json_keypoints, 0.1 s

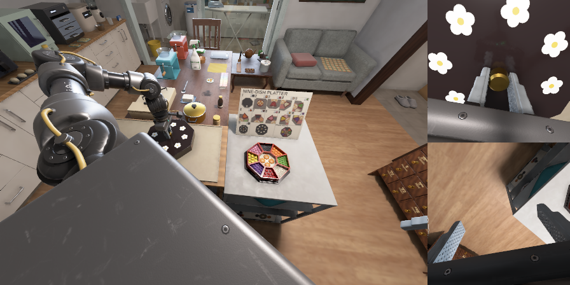R 454 -344 364, 0 0 -100, 0 100 0, 110. L 318 562 166, 0 0 -100, -81 -59 0, 27. Base. Head 41 54. Camera 105 49 769, 44 39 -81, 66 -75 0
{"right": {"points": [453.9, -343.6, 484.1, 453.8, -408.7, 364.2, 453.8, -278.7, 364.1]}, "left": {"points": [317.6, 562.4, 285.7, 298.8, 548.2, 165.7, 337.0, 576.1, 165.7]}, "base": [0.0, 0.0, 0.000], "head": [0.720, 0.938]}

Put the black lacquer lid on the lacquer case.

{"right": {"points": [453.8, -343.7, 484.2, 453.7, -408.7, 364.2, 453.7, -278.7, 364.2]}, "left": {"points": [317.7, 562.5, 302.0, 309.7, 556.2, 182.0, 326.2, 568.2, 182.1]}}
